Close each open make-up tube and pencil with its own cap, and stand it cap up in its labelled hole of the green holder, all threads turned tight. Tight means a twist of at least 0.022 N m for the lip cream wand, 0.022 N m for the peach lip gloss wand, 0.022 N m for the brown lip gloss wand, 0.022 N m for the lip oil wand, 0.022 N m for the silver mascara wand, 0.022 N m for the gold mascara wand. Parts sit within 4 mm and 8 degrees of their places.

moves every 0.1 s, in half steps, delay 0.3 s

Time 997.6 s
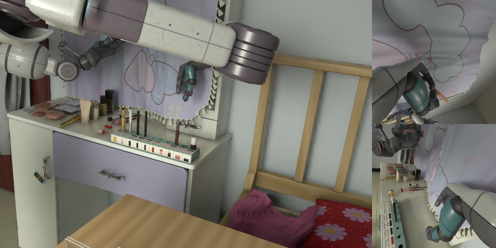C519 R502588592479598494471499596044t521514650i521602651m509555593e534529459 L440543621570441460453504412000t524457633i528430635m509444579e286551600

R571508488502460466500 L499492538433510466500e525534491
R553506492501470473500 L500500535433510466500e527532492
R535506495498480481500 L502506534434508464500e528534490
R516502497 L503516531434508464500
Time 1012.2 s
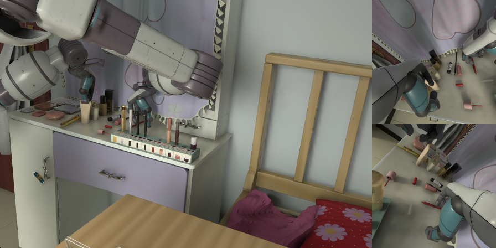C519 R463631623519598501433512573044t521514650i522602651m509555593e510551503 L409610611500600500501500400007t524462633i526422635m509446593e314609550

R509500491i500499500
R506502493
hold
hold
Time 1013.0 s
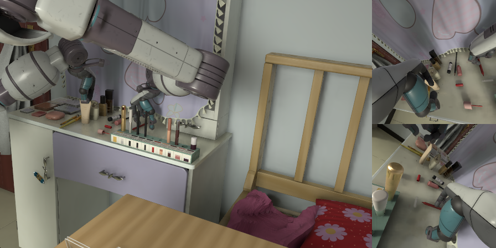C519 R466631619519598501433513573044t521514650i521602651m509555593e513550498 L409610611500600500501500400007t524462633i526422635m509446593e314609550

hold
R500498500
hold
hold
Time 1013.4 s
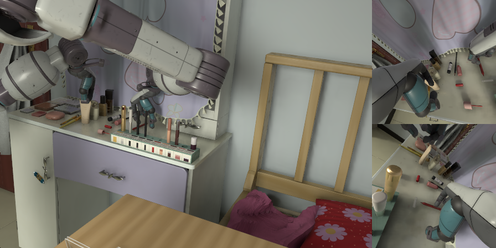C519 R466629619519598501433513573044t522514650i522602651m509555593e514550498 L409610611500600500501500400007t524462633i526422635m509446593e314609550

hold
R498500501t500502497i500497494
R497500503501500502500t501506490i501494489
R497500508502500504500t502509485i502492485
R496502511503498503500t502510486i502491489
R495502513504498505500t502510492i502490495
R494502516505498507500t501510497i502490499
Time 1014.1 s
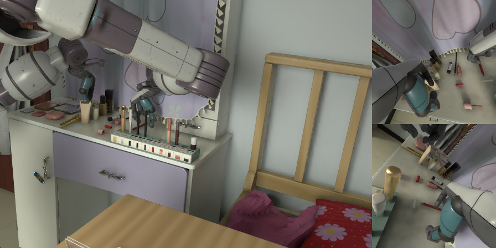C519 R466629619519598501433513573041t522515649i522599648m509555593e513550498 L409610611500600500501500400007t524462633i526422635m509446593e314609550

R494500516503498507500t500508499i501490500
R492502517502498505500i501495500
R494502516504498505500t500504500i500495500
R494502516505498507500t500506500
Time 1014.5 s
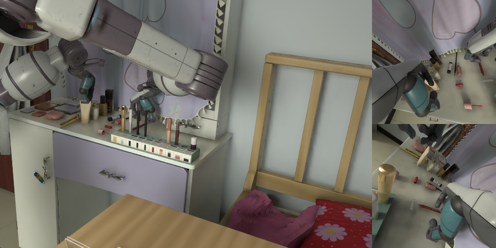C519 R465629622516599504432508572021t524529634i525586635m509555593e512551499 L409610611500600500501500400007t524462633i526422635m509446593e314609550

R493502514505500507500t500497499i500497499
R493502514502500505500t500500498i501495498m500499497
R493504510502498504500t500499500i500499500m500499500
R497504508t500503501
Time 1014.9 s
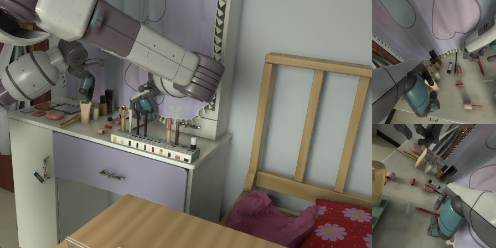C519 R463630625512599506430504572010t524536633i526578636m509555593e511553500 L409610611500600500501500400007t524462633i526422635m509446593e314609550

R499506503t500503501
R500506500t500501500i500499500
R502506499t501504498i501496498m500500497
R502506499t500502500i500501500m500501500
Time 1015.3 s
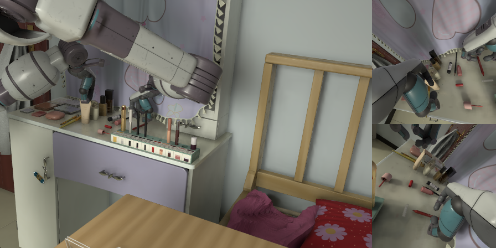C519 R462630628509599508429501571009t524536633i526576635m509554592e509554501 L409610611500600500501500400007t524462633i526422635m509446593e314609550

hold
R498502501
hold
hold
